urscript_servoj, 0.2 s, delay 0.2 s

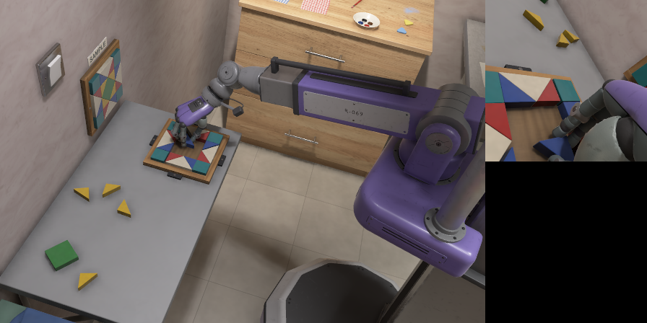R joints -3 75 78 42 -57 -75, 646 142 28, 6 7 -100, 50 86 9, 16, tips 15 32 121, 24 62 123, 6 63 123, -8 29 64, -17 31 56. Torso joints 699. Base. Camera 68 1003 1071, 29 -62 -73, -84 -53 12
servoj([-0.0458, 1.3174, 0.078, 0.7274, -0.9875, -1.3096])
rq_move(212)
set_thumb([0.015, 0.032, 0.121])
set_index([0.024, 0.062, 0.123])
set_middle([0.006, 0.063, 0.123])
set_ring([-0.008, 0.029, 0.064])
set_little([-0.017, 0.031, 0.056])
set_torso([0.699])
set_base([0.000, 0.000, 0.0000])

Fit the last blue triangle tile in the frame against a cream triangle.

servoj([-0.0462, 1.3120, 0.078, 0.7292, -0.9826, -1.3137])
rq_move(202)
set_thumb([0.015, 0.030, 0.121])
set_index([0.024, 0.064, 0.123])
set_middle([0.006, 0.065, 0.123])
set_little([-0.017, 0.031, 0.057])
set_base([0.000, 0.000, 0.0001])
